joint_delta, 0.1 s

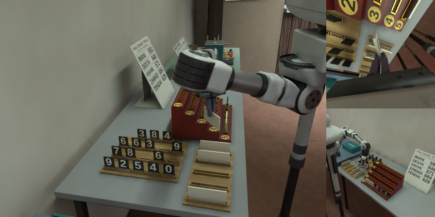R joints -23 109 87 134 68 87 -40, 465 -206 172, -6 17 -98, -93 -36 0, 5. Torso joints 632. Base. Camera 627 780 664, 3 -90 -43, -100 -1 -4

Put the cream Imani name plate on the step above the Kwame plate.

R600502504453499514545495 B500500500
